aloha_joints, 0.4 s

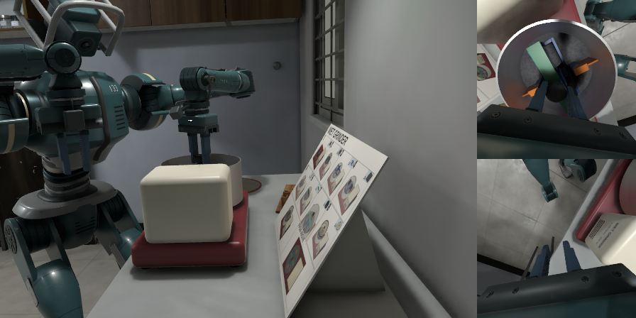R joints 116 53 -95 129 -68 92 -90, 325 -179 229, -1 1 -100, 26 97 1, 26. L joints 100 46 -89 125 101 -94 164, 350 149 183, 0 1 -100, -100 10 0, 35. Torso joints 315. Base. Camera 1026 -546 379, -61 77 -20, 79 61 -5
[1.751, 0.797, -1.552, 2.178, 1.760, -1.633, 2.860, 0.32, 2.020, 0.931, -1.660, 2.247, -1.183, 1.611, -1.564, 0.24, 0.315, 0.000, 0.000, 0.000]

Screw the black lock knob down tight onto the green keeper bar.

[1.737, 0.800, -1.562, 2.184, 1.740, -1.620, 2.861, 0.19, 2.020, 0.931, -1.660, 2.245, -1.183, 1.611, -1.565, 0.24, 0.315, 0.000, 0.000, 0.000]
